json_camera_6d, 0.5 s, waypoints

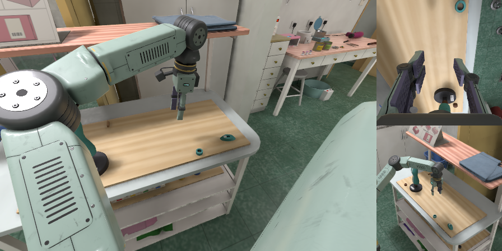R -34 -54 591, -15 75 64, 22 66 -72, 48. Base. Head -43 40. Camera 543, 0 -76 -64
{"arm": {"position": [-0.034, -0.054, 0.591], "rotation": [0.963, -0.030, 0.268, 0.221, 0.658, -0.720], "gripper": 0.048}, "base": [0.000, 0.000, 0.000], "head": [-0.747, 0.700]}

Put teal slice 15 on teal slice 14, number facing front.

{"arm": {"position": [0.136, -0.008, 0.688], "rotation": [0.993, -0.010, 0.120, 0.098, 0.650, -0.754], "gripper": 0.048}, "base": [0.000, 0.000, 0.000], "head": [-0.747, 0.700]}
